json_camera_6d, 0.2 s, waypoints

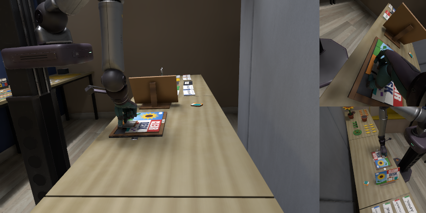R -145 80 882, 3 96 28, 12 -28 95, 26, tips 16 19 107, 17 75 108, 6 44 69, -10 42 61, -22 40 56. Base. Camera 319, -7 -96 -27
{"arm": {"position": [-0.145, 0.080, 0.882], "rotation": [-0.993, 0.000, 0.122, 0.117, -0.281, 0.953], "gripper": 0.026, "thumb": [0.016, 0.019, 0.107], "index": [0.017, 0.075, 0.108], "middle": [0.006, 0.044, 0.069], "ring": [-0.010, 0.042, 0.061], "little": [-0.022, 0.040, 0.056]}, "base": [0.000, 0.000, 0.000]}

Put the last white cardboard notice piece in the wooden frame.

{"arm": {"position": [-0.140, 0.067, 0.878], "rotation": [-0.993, 0.011, 0.120, 0.112, -0.280, 0.954], "gripper": 0.027, "thumb": [0.016, 0.015, 0.110], "index": [0.016, 0.079, 0.112], "middle": [0.006, 0.044, 0.073], "ring": [-0.010, 0.042, 0.062], "little": [-0.021, 0.040, 0.059]}, "base": [0.000, 0.000, 0.001]}
